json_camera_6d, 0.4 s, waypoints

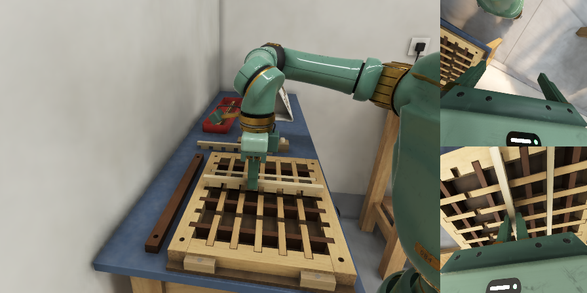R 70 73 574, 0 91 42, 17 -41 90, 11. L 263 58 209, 0 91 42, 18 41 -89, 110. Base. Camera 361, 0 -91 -42
{"right": {"position": [0.070, 0.073, 0.574], "rotation": [-0.985, -0.073, 0.154, 0.170, -0.411, 0.896], "gripper": 0.011}, "left": {"position": [0.263, 0.058, 0.209], "rotation": [0.984, -0.075, 0.159, 0.176, 0.413, -0.893], "gripper": 0.110}, "base": [0.000, 0.000, 0.000]}

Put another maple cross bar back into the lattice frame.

{"right": {"position": [0.070, 0.088, 0.581], "rotation": [-0.985, -0.074, 0.154, 0.171, -0.411, 0.895], "gripper": 0.000}, "left": {"position": [0.263, 0.058, 0.209], "rotation": [0.984, -0.075, 0.159, 0.176, 0.413, -0.893], "gripper": 0.110}, "base": [0.000, 0.000, 0.000]}
